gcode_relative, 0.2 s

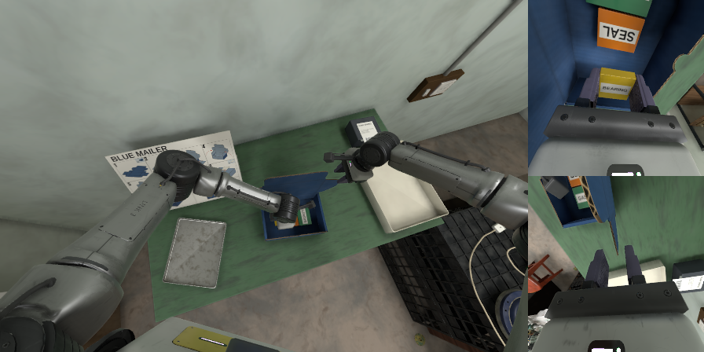R 520 -183 239, -9 21 -97, 94 35 -1, 28. L 364 -22 83, 0 0 -100, -94 -35 0, 47. Base. Head 13 69. Camera 215 13 882, 35 8 -93, 23 -97 0

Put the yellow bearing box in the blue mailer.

T2 G91 G1 X3.0 Y1.3 Z-33.6 A0.0 B0.0 C0.0 S44.2
